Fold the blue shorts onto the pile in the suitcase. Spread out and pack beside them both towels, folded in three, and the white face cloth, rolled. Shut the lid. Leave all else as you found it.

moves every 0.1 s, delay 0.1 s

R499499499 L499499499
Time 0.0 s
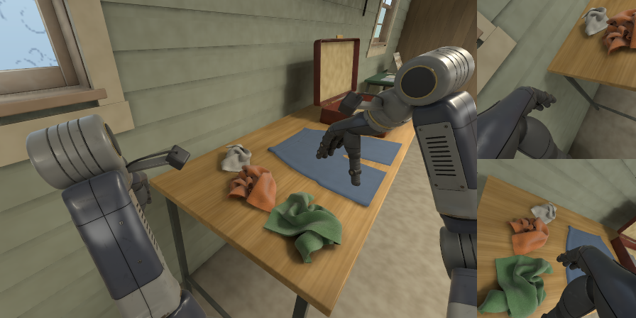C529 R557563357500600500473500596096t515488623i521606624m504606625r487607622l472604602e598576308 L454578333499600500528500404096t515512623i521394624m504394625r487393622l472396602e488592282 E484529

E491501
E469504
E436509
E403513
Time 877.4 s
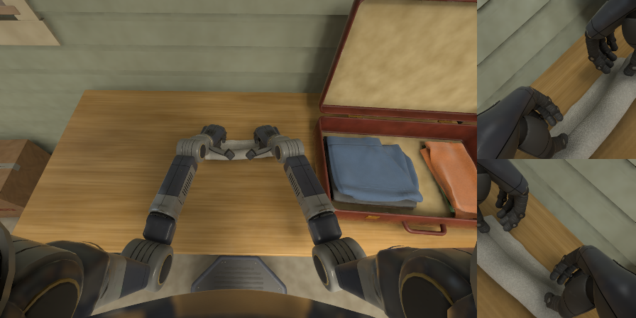C560 R522678369491598518474480594021t516529624i521564625m504565625r487564622l473567610e555629260 L485678369508598518471520407020t515471624i521436625m504436626r487436622l472433610e452629261 E501560

R500499505501500500500 L500499505501500500500
R500499505 L500499506
R500499505501500499500 L500499506501500500500
R500499505 L500499505
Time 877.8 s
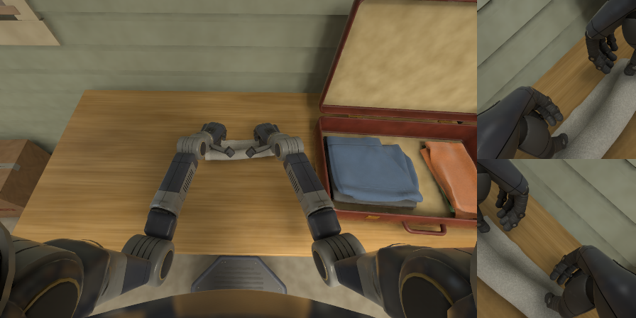C560 R522678372492598520474479594021t515529624i521564625m504565625r487564622l473567610e555628263 L485678372508598520471521407020t515471624i521436625m504436626r487436622l472433610e453629263 E501560

R500499505501500500500 L500499505501500500500
R500499505 L500499505
R500499505 L500499504
R500499504 L500499503
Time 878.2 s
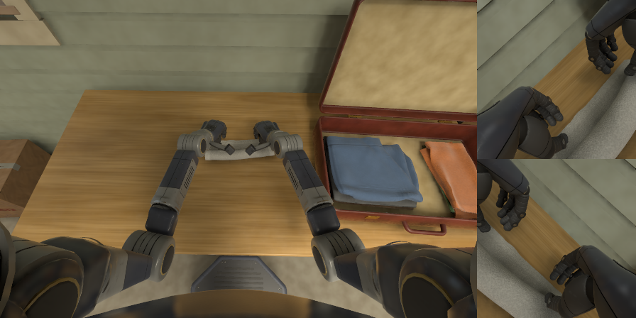C560 R522678375492598520474478594021t515529624i521564625m504565625r487564622l473567610e555628265 L485678375508598520470522407020t515471624i521436625m504436626r487436622l472433610e453628265 E501560

R500500502 L500499502
L500499501
hold
hold
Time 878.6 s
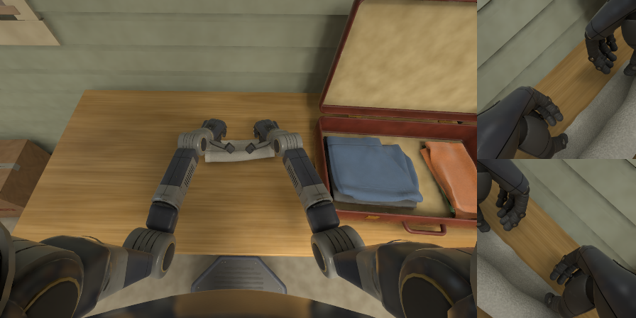C560 R522678376492598520474478594021t515529624i521564625m504565625r487564622l473567610e555627266 L485678376508598520471522407020t515471624i521436625m504436626r487436622l472433610e453628266 E501560

hold
R500499499
hold
hold
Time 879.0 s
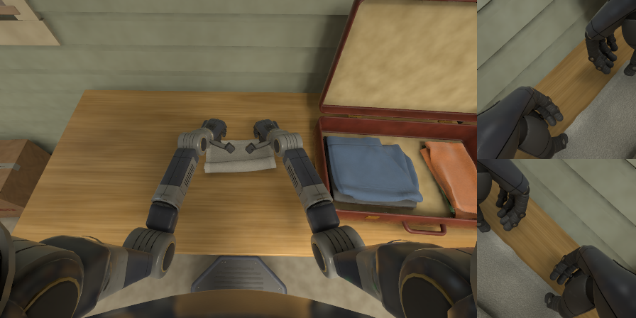C560 R522678376492598520474478594021t515529624i521564625m504565625r487564622l473567610e555627266 L485678376508598520471522407020t515471624i521436625m504436626r487436622l472433610e453628266 E501560

hold
hold
hold
hold
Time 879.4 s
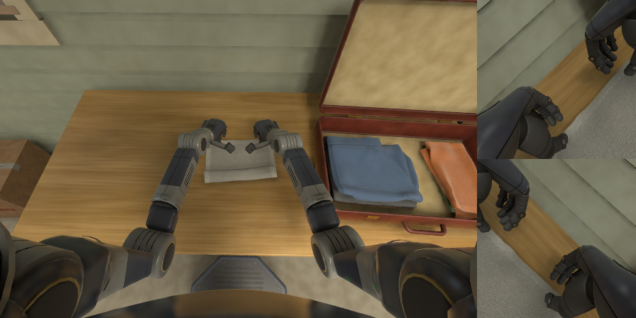C560 R522678376492598520474478594021t515529624i521564625m504565625r487564622l473567610e555627266 L485678376508598520471522407020t515471624i521436625m504436626r487436622l472433610e453628266 E501560

hold
hold
hold
hold
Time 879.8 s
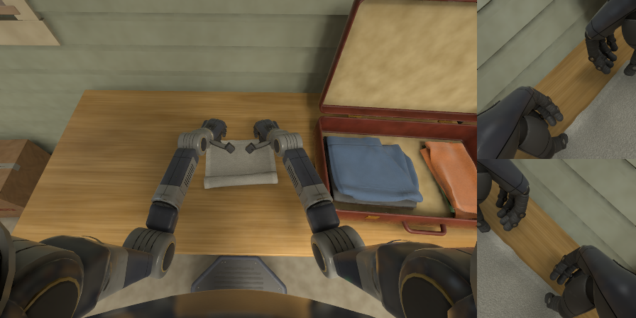C560 R522678376492598520474478594021t515529624i521564625m504565625r487564622l473567610e555627266 L485678376508598520471522407020t515471624i521436625m504436626r487436622l472433610e453628266 E501560

hold
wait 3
R500497500 L500497499
R500494500 L500494500
R500491500 L500492500
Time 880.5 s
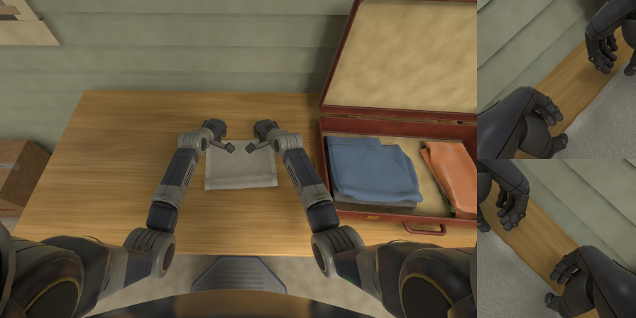C560 R522678376492598520474478594021t515529624i521564625m504565625r487564622l473567610e555627266 L485678376508598520471522407020t515471624i521436625m504436626r487436622l472433610e453628266 E501560

R500491500 L500491500
R500491499 L500491500
R500491499 L500491500
R500493499 L500492499
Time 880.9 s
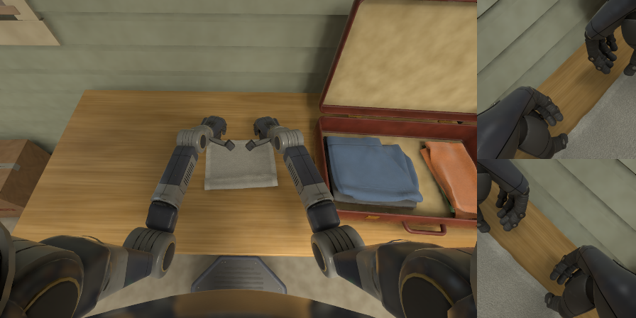C560 R522674376492598520474478594021t515529624i521564625m504565625r487564622l473567610e555627266 L485674376508598520471522407020t515471624i521436625m504436626r487436622l472433610e454628266 E501560

R500494499 L500494499
R500495498499500500500 L500496497499500500500
R500497496498500500500 L500497495497500500500
R500498493496500500500 L500499492496500500500
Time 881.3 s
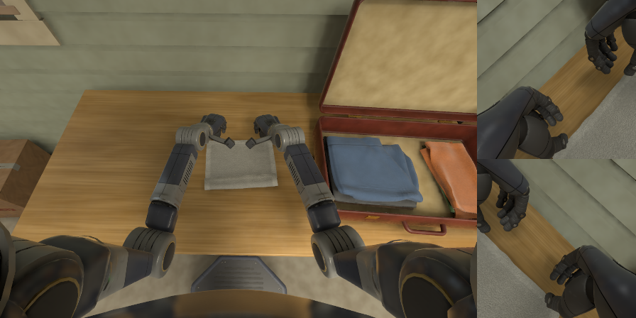C560 R522672376492598520474479594021t515529624i521564625m504565625r487564622l473567610e555627266 L485672376508598520471521407020t515471624i521436625m504436626r487436622l472433610e454628266 E501560

R500499489496500500500 L500499488496500500500
R500499485496500500500 L499499483496500500500
R500499481496500500500 L499499480496500500500
R500499478496500500500 L500499478496500500500
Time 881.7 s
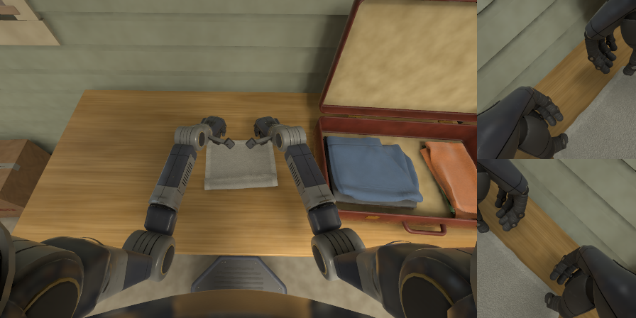C560 R522672371492599514474484595021t515529624i521564625m504565625r487564622l473567610e555628264 L485671371508599514471516406020t515471624i521436625m504436626r487436622l472433610e453628264 E501560

R499499477496500500500 L500499477497500500500
R499499477497500500500 L500499476497500500500
R499500477497500500500 L500500475496500500500
R500500478497500500500 L500500476497501500500
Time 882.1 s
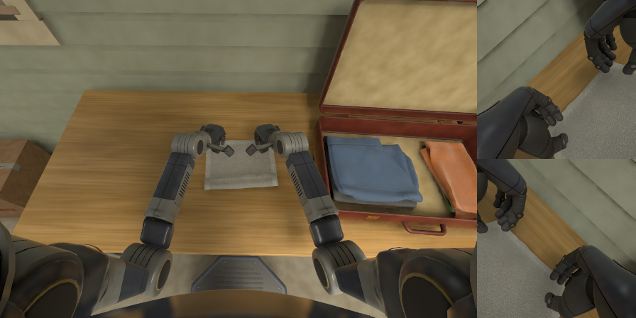C560 R522671362492599509474489596021t515529624i521564625m504565625r487564622l473567610e555629258 L485671361508599509471511405020t515471624i521436625m504436626r487436622l472433610e452630257 E501560

R500499480497500500500 L500500478497501500500
R500499482497500500500 L500499481
R500500485 L499499485498500500500
R500500491499500500500 L499500491
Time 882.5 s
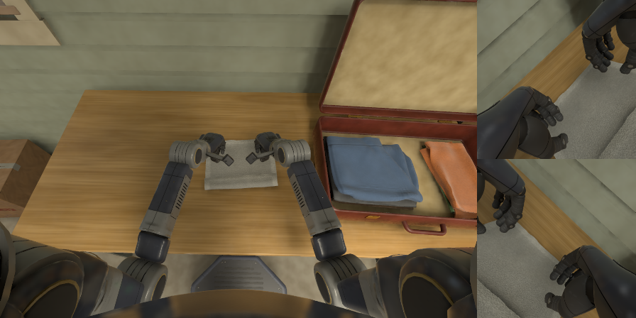C560 R522671353492600505474493596021t515529624i521564625m504565625r487564622l473567610e555630252 L485671352509600505470507405020t515471624i521436625m504436626r487436622l472433610e450631251 E501560

hold
hold
L500500499
R500499498t500498500i500503500m500502500r500503500l500503500 L500500498t500502501i500497500m500497500r500497500l500497500
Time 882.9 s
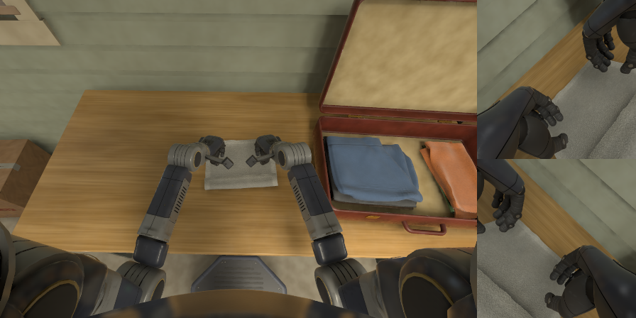C560 R522671351492600504474494597021t515529624i521564625m504565625r487564622l473567610e555630250 L485671350509600504470506405020t515471624i521436625m504436626r487436622l472433610e450631249 E501560

R500499494 L501500494
R500500490t500496500i500505500m500505500r500505500l500505500 L501499490t500504500i500496500m500496500r500496500l500496500
R501501487 L501500487t500504500i500496500m500496500r500496500l500496500
R502501486t500496500i500504500m500504500r500504500l500504500 L502501485
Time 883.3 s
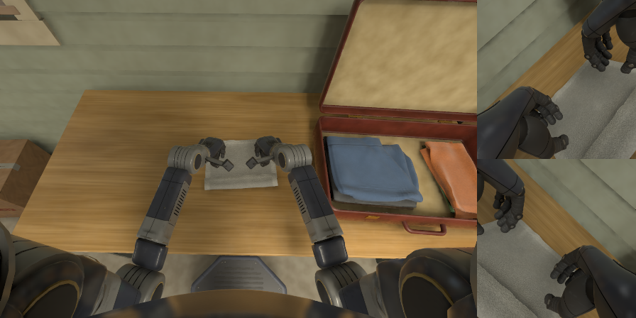C560 R522671349491600504474494597026t515526624i521567625m504567625r487568622l473570610e555631248 L485671347508600503470506405025t515473625i521433625m504433626r487432622l472430610e449631247 E501560

R502502485t500495500i500505500m500505500r500505500l500505500 L502502484t500506500i500495500m500495500r500495500l500495500
R501502485 L502502484499500500500t500503500i500497500m500497500r500497500l500497500
R501503484499500500500t500493500i500507500m500507500r500507499l500507500 L501503484t500508500i500492500m500492500r500492500l500492500
R502503484t500496500i500504500m500503500r500504499l500504500 L501504484t500503500i500497500m500497500r500497500l500497500
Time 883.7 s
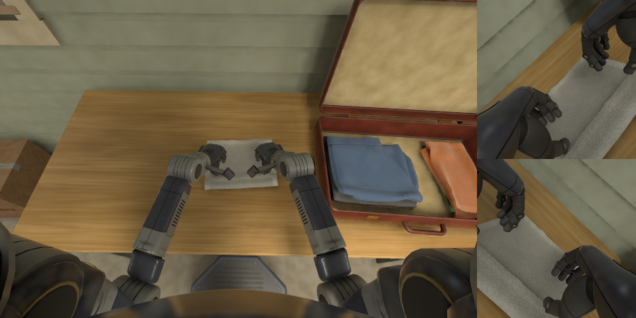C560 R522672343491600504474494597037t515521624i521573625m504573625r487573622l472576610e555631242 L486672341509600503470505405036t515479625i521428625m504428626r487427622l472425610e447630242 E501560

R502504486t500491500i500508500m500508500r500509500l500507500 L501504485t500510500i500491500m500491500r500491500l500491500
R501505488t501496500i500503500m500503500r500503500l500503499 L501504487t501503500i500498500m500498500r500498500l500498499
R501506490t501489500i500510500m500510500r500510500l500510499 L501506490t501510500i500491500m500491500r500491500l501491499
R500506493t500497500i500503500m500503500r500502500l500503500 L501506493t500502500i500498500m500498500r500498500l500498500
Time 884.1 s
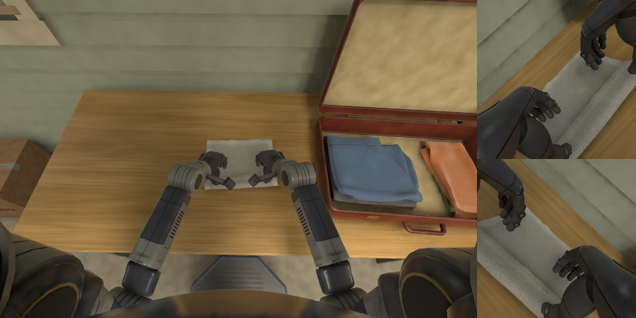C560 R523675337491600503474495597053t515513624i521581625m504581625r487581622l472583609e555630235 L486674335509600503470505405052t515487625i521420625m504420626r487419622l472418609e445630236 E501560

R500507496499500500500t500493500i500506500m500507500r500506500l500506499 L500507495499500500500t500508500i500492500m500492500r500492500l501495500
R500508498t500497500m500503500l500502500 L500508498t500503500i500497500m500497500r500497500l500498500
R500508500499500500500t500497500l501501500 L500508499499500500500t500504500i500496500m500496500r500496500l500496499
R500508499499500500500l501500500 L500508499499500500500
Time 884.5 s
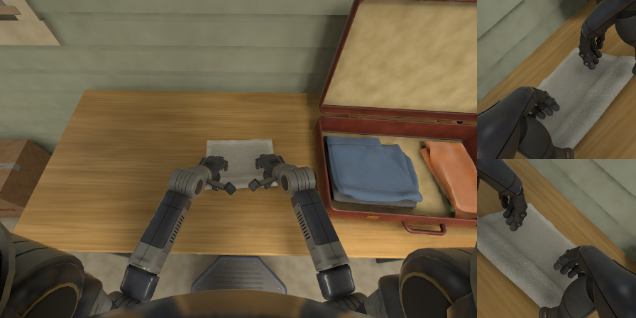C560 R523678335491600502474496597067t515506624i521588625m504588625r487588622l472591609e555630235 L486678333509600502470504405065t515493625i521413626m504413626r487413622l472411609e445630235 E501560

R500508499 L500509499
R500509499499500500500 L500509499499500500500
R500509499 L500508499
R500508499 L500508500t500501500
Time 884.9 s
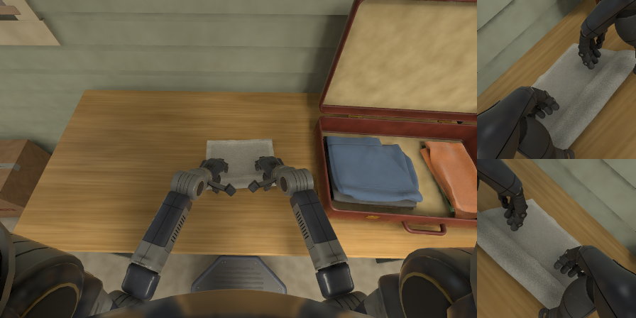C560 R523681336491600500474497597067t515506624i521588625m504588625r487589622l473590609e555630235 L486681333508600500470503405068t515495625i521412626m504412626r487411622l473411609e445630236 E501560

R500506499 L500507500t500496500i500502500m500501499
R500506499499500500500 L500505499499500500500t500501500i500499500m500500499
L500502499t500497500i500502500m500501500
Lt500501500i500499500m500499501
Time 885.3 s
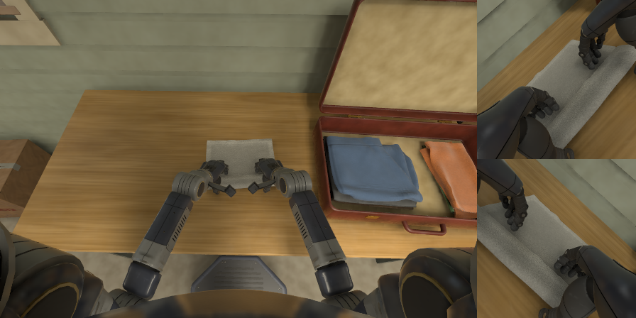C560 R523685335491600499474498597067t515506624i521588625m504588625r487589622l473590609e555630236 L486685333508600499470502405066t515493625i521413626m504412625r487411622l473411609e446630236 E501560

L500500499
Lm500499500
Rm500500501
R500500497 L500500497
R500500494 L500500494
R500500492 L500499493
